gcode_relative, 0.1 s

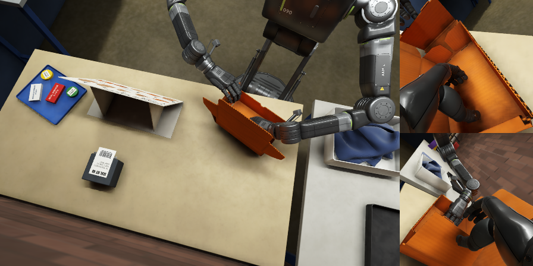R 428 -65 966, 13 48 -87, 5 87 49, 42, tips 15 18 125, 21 75 126, 4 75 126, -12 75 122, -28 77 109. L 445 92 816, 1 -1 -100, 11 99 -1, 75, tips 16 0 124, 21 -91 125, 5 -89 124, -12 -91 121, -27 -93 108. Base. Camera 866 85 1818, -26 -19 -95, -54 84 -2

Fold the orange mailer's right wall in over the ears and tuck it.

T1 G91 G1 X1.7 Y17.1 Z-2.0 A0.0 B0.0 C0.0 S39.5
T2 G91 G1 X0.0 Y0.0 Z0.0 A0.0 B0.0 C0.0 S59.6
T2 M100 (thumb) 0.0 1.2 -0.4
